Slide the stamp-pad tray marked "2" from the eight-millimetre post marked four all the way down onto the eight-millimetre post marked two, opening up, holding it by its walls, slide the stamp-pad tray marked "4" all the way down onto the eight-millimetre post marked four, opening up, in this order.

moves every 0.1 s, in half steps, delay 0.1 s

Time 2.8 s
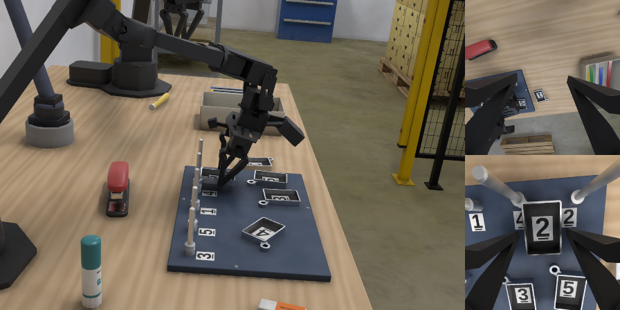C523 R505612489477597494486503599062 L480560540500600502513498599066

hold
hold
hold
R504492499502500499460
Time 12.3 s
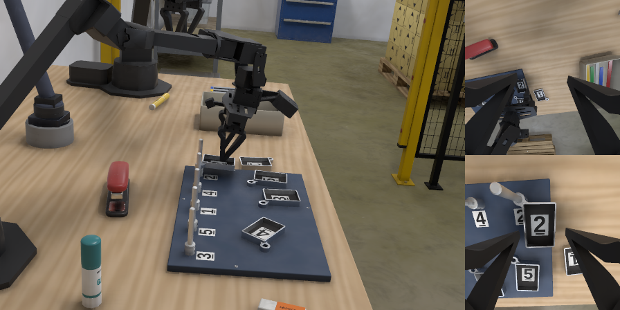C523 R505606507487599499487499599060 L480560540500600501513499599066

hold
hold
R514452483507490494500
R522454454505478494500
R533454411503460497500
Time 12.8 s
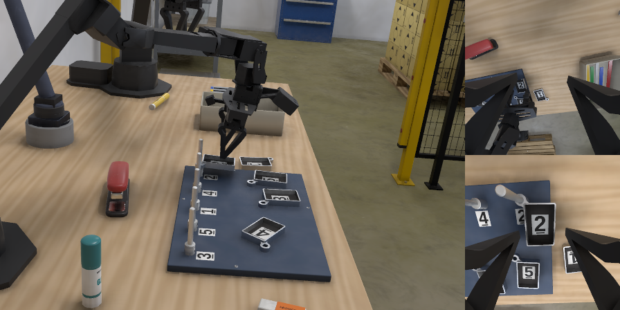C523 R505605507487599499486499599060 L480560539500600501513499599066

R545460375499450498500
R555464351498444501500
R557466344496440501500
R556462342494436502500
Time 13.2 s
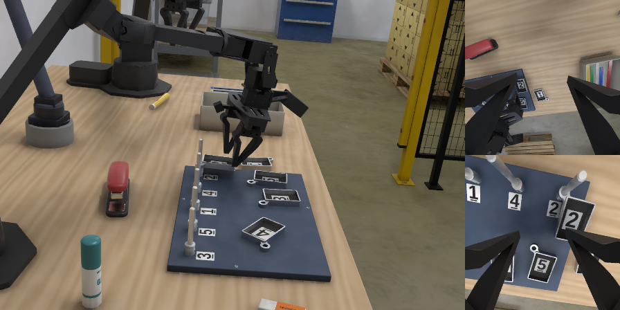C523 R510604492486599494459499591060 L480560540500600501513499599066

R554458343494436500500
R551456352495440497500
R548458363495444497500
R543464383495452497500
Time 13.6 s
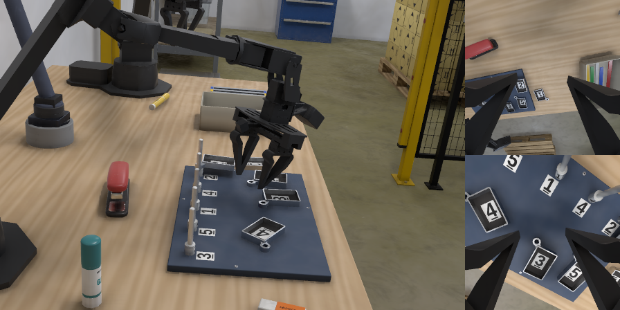C523 R518603468485598485429500571060 L480560540500600501513499599066

R539474403495460497500
R528498431496472499500
R516520456498482501500
R509522474
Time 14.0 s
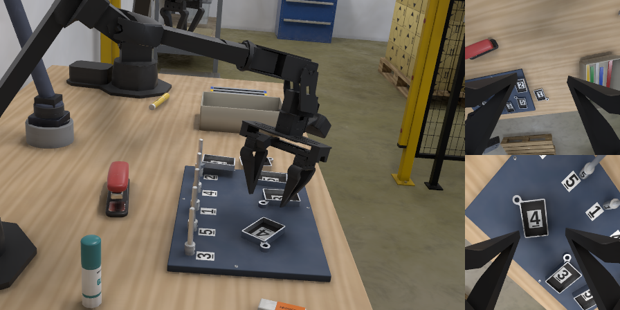C523 R524602453487597479415500553060 L480560540500600501513499599066

R503518489
hold
R503496495499500498500
R505496494
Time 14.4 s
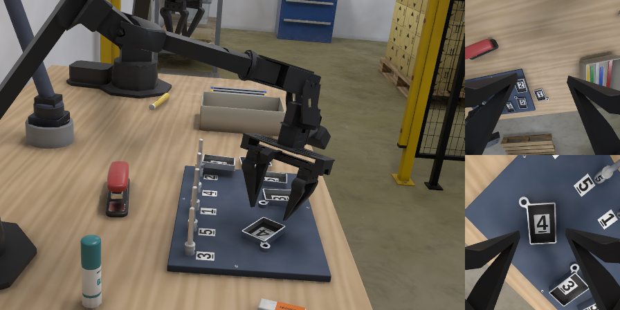C523 R525606449488597478412500548060 L480560540500600501513499599066

R503508497
R504520499
R504530499
R502532499
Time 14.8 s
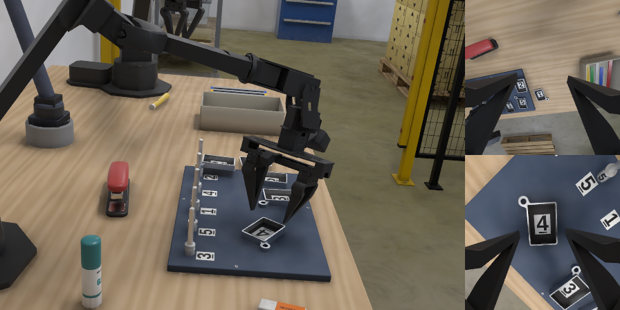C523 R525608449487597478412500548060 L480560540500600501513499599066

R502526499
R502518499
hold
hold
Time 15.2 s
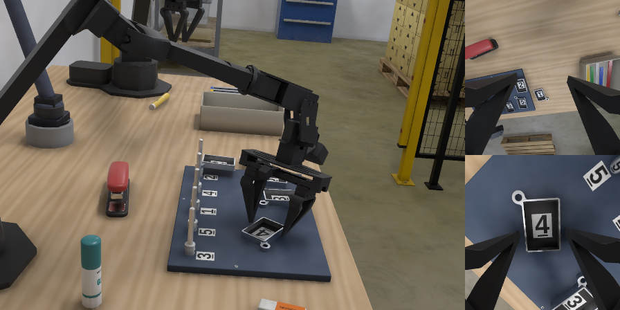C523 R525614449487597478412499548060 L480560540500600501513499599066

hold
R502492499499500498460
R502492499499500498460
R502492499499500498460
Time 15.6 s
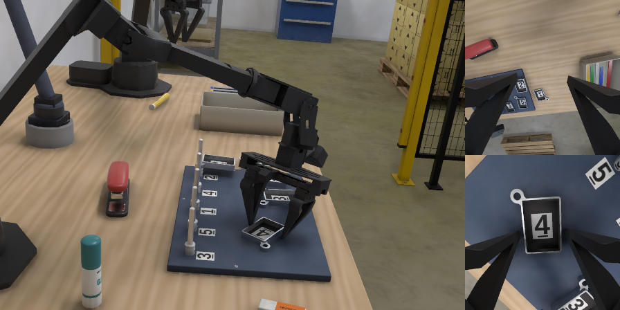C523 R525615449487597478412500548059 L480560540500600501513499599066

R501492502499500498460
R501492502501500498490
R501492502501500498490
R501492502501500498490
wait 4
R506448507502500493500
R510406512504500491500
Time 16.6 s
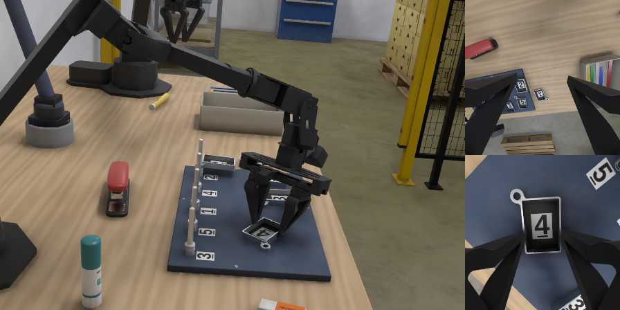C523 R525615449488597477412500548044 L480560540500600501513499599066

R506366521503506489500
R504338534506516486500
R488340558506534486500
R470358582507552490500
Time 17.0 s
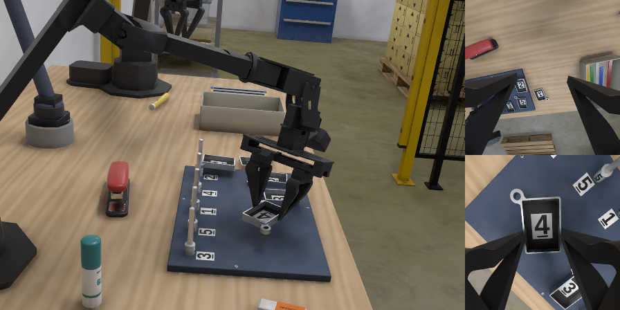C523 R524605450487597478414500551044 L480560540500600501513499599066

R456396613506570492500
R446434636507582496500
R440462646507586496500
R441478642508584498500
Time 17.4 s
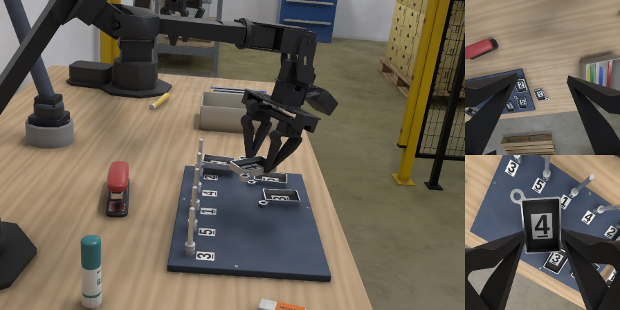C523 R518591463481597484438501579044 L480560540500600501513499599066

R446486624508572498500
R454488601507560496500
R467498574505538496500
R475508549504522499500
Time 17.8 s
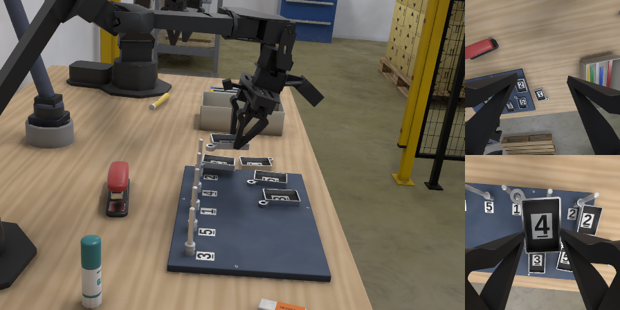C523 R509591483477597495477500597044 L480559540500600501513499599066

R482508530
R489508518
R493504512
hold
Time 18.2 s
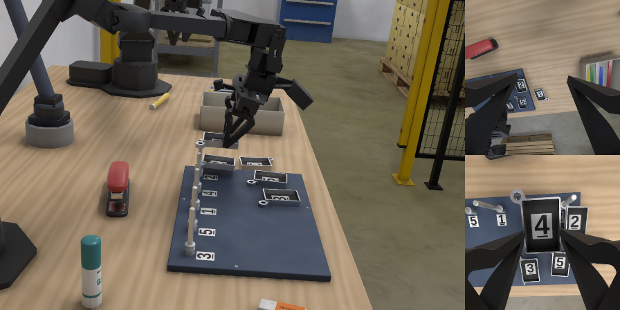C523 R505593488476597498487499599044 L480559540500600501513499599066

hold
hold
R498496507
R498500507
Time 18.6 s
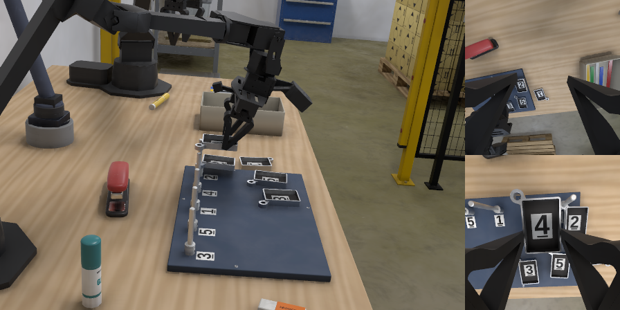C523 R505594489476597498487499599044 L480559540500600501513499599066

R498504507
R498506507
R497506505
R495506506501500498500
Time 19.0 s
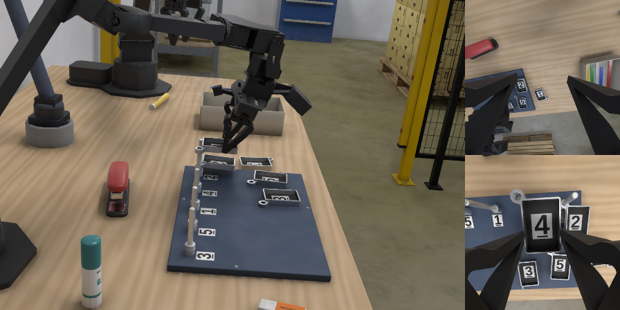C523 R505596489476597498487499599044 L480559540500600501513499599066

R495502506
hold
hold
hold
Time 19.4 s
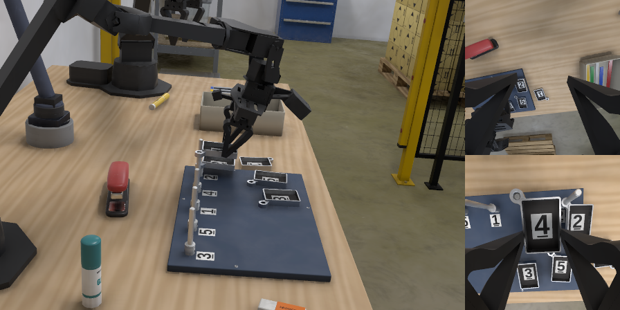C523 R505598489477597498488499599044 L480559540500600501513499599066

R498480507504500493500
R500480508506500486500
R498508509505498488500
R498534509502496491500
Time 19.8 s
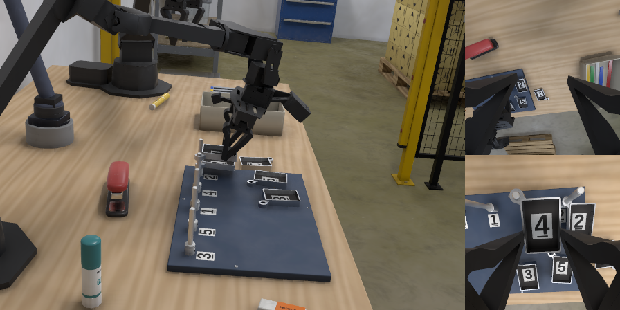C523 R505600489478598499488499599044 L480559540501600501513499599066

R498548507501496496500
R498552507
R498546507502498499500
R500532506
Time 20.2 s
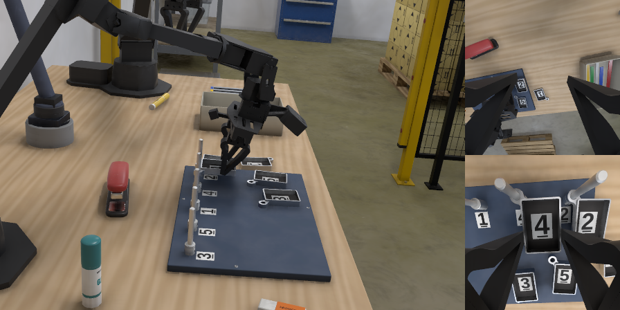C523 R505608489480598498487499599044 L480559540501600501513499599066

hold
R500502506
hold
hold
R500496506503500497516
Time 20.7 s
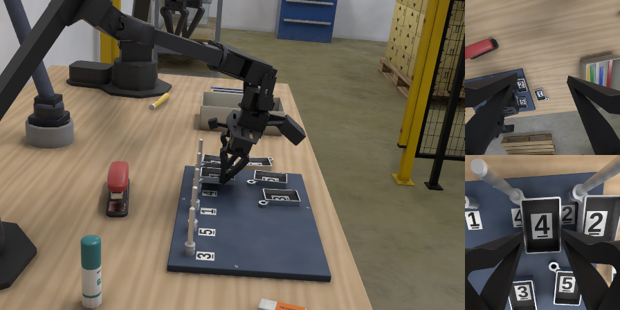C523 R505611489480598498487499599044 L480559540501600501513499599066

hold
hold
R500492506502498499500
hold
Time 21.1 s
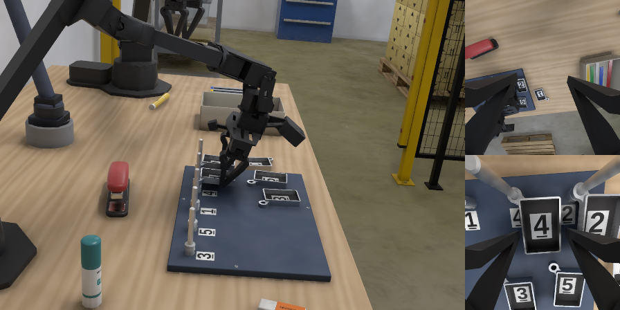C523 R505612489480598499487499599060 L480559540501600501513499599066

hold
R502464508503500495500
R507420510505500490500
R508378512
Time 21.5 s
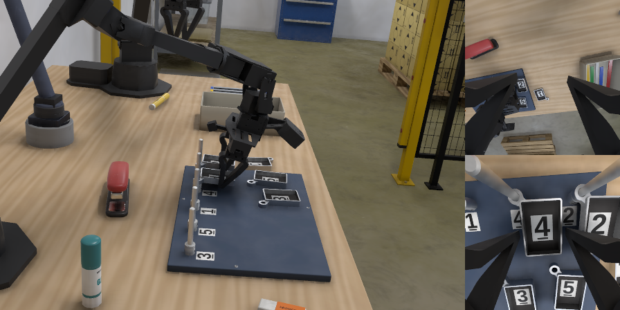C523 R505613489479598498487499599060 L480559540501600501513499599066

R511336516
R506326515509500487500
R501334512
R498356509
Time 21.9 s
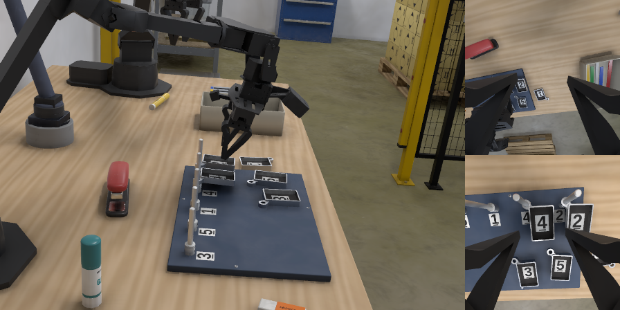C523 R505596489480598498487499599060 L480559540501600501513499599066

R498378509506500492500
R498404507
R498428509
hold
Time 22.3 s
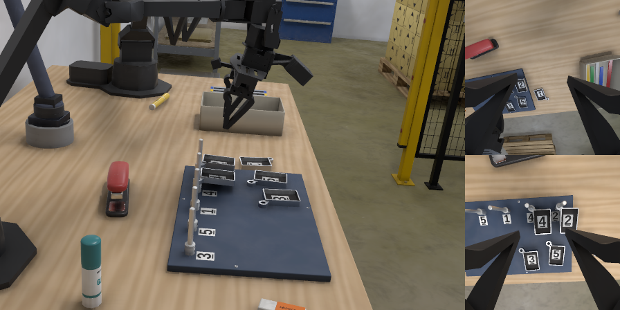C523 R505583489480598498488499599060 L480559540501600501513499599066

hold
R500460508
hold
hold
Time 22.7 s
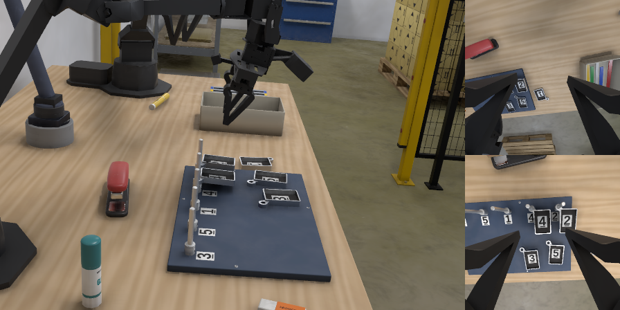C523 R505582489480598498488499599060 L480559540501600501513499599066

hold
hold
hold
hold
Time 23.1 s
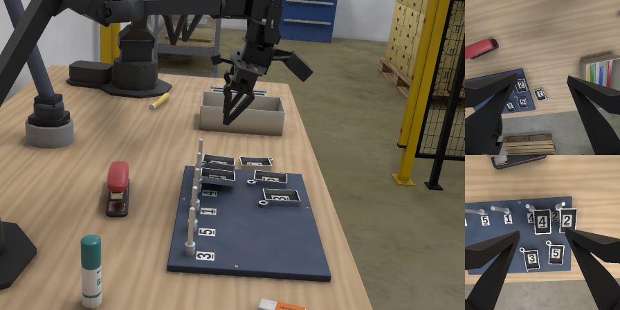C523 R505582489480598498488499599060 L480559540501600501513499599066

hold
hold
hold
hold
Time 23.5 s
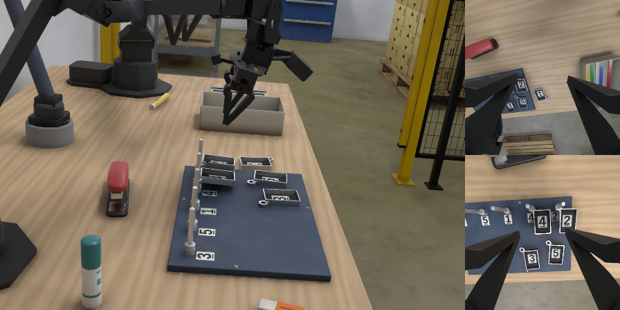C523 R505582489480598498488499599060 L480559540501600501513499599066

done
